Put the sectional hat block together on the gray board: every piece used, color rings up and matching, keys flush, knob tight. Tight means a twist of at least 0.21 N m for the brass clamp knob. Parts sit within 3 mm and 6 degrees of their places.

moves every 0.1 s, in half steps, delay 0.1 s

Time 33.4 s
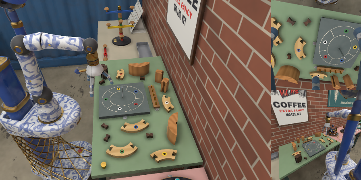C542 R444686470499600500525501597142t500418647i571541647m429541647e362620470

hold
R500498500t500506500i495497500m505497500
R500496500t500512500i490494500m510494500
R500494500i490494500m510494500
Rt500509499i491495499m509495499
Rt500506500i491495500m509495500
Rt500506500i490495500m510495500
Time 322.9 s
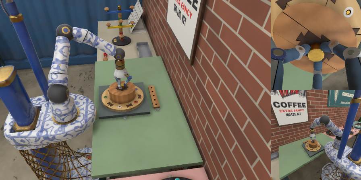C542 R473729520500600500402500479025t500480645i520506645m485514645e401628516

R500500500500524500500
Rt501521489i467496481m519471481
Rt501521489i466497482m518470481
hold
Rt501521489i466498482m518469481
hold
Rt501516492i473496486m516476485
Rt500506498i491499497m506493497
Rt500499500i501500500m499500500
Rt500499500m499500500
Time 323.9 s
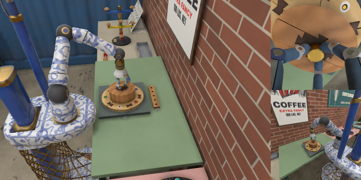C542 R473728519500600500400500492026t500479645i519506645m486515645e400629518

Rt500498500i501501500m498500500
Rt500498500i501501500m498500500
R500500500t500494500i504505500m493502500
Rt500490500i508509500m489502500
Rt500492501m490501501
Ri504505501m493500501
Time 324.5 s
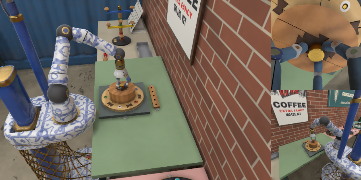C542 R473729520500600500400500493038t500472646i524511646m479517645e400629518

R500496500i501502501m496499501
R500480500t500499500e489506507
R500462500t500497500i502502500m496501500e480510509
R500446500t500491500i507505500m492504500e476512511
R498434499t500486500i512507500m488507500e477506507
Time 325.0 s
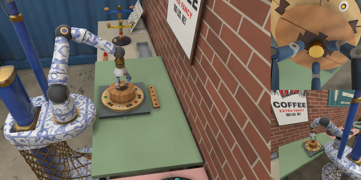C542 R473724520500600500400500493050t500467646i529516647m471517647e398630519

R493420492t500483500i515509500m485508500e471504505
R484414485499500502500t500487500i512507500m488507500e468506505
R467418474e458500497
R456430462e453498495
R454446461e456504498
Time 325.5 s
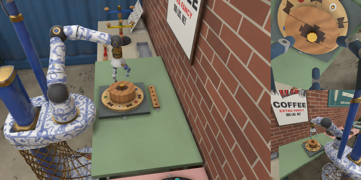C542 R468702516501600500400501493089t500448647i545526647m455526647e386631519

R459460467e463502496
R469472475
R479482481
R490490490
hold
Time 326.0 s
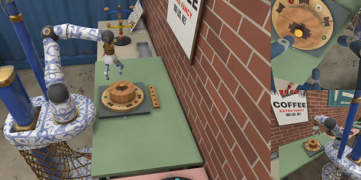C542 R460694509500600500400500493090t500447646i546526647m454527647e379630517

hold
hold
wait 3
R498500499
hold
R500500500
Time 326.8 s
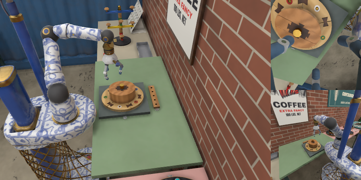C542 R460693509500600500400500493090t500447646i546526647m454527647e379630517

hold
hold
hold
hold
hold
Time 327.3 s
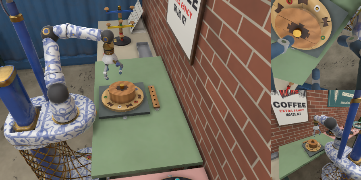C542 R460693509500600499400500493090t500447647i546526647m454527647e379630517

hold
hold
hold
hold
hold
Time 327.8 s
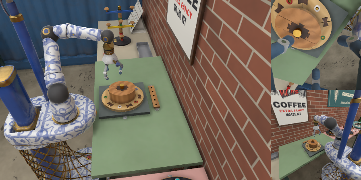C542 R460693509500600499400500493090t500447647i546526647m454527647e379630517

done
